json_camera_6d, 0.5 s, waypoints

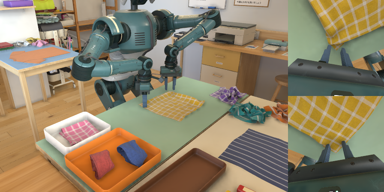R 3 35 1225, 1 90 43, 2 43 -90, 37. L 145 -47 1361, 0 91 42, -100 3 -5, 32. Base. Camera 565, -1 -91 -42
{"right": {"position": [0.003, 0.035, 1.225], "rotation": [1.000, -0.015, 0.019, 0.024, 0.430, -0.902], "gripper": 0.037}, "left": {"position": [0.145, -0.047, 1.361], "rotation": [0.059, 0.422, -0.905, -0.998, 0.029, -0.052], "gripper": 0.032}, "base": [0.000, 0.000, 0.000]}

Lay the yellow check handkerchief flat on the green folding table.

{"right": {"position": [0.003, 0.036, 1.225], "rotation": [1.000, -0.014, 0.019, 0.023, 0.432, -0.901], "gripper": 0.037}, "left": {"position": [0.147, -0.049, 1.365], "rotation": [0.081, 0.212, -0.974, -0.996, 0.044, -0.073], "gripper": 0.016}, "base": [0.000, 0.000, 0.000]}
